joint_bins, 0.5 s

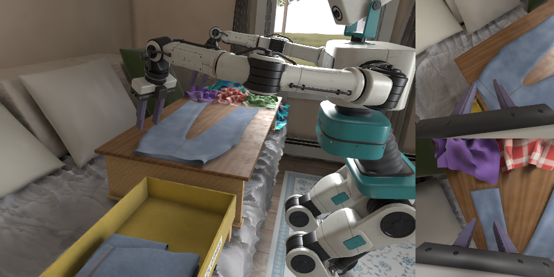R joints 97 37 -87 39 -73 81 -66, 679 -338 870, 29 33 -90, -90 41 -14, 50. L joints 98 26 -92 48 100 -74 -10, 698 204 860, 31 -23 -92, -54 -84 3, 50. Torso joints 203. Base. Camera 311 1032 1184, 20 -90 -39, -97 -23 2

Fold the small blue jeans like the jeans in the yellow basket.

125 134 107 131 142 96 186 94 117 128 133 120 131 142 102 94 126 128 128 128
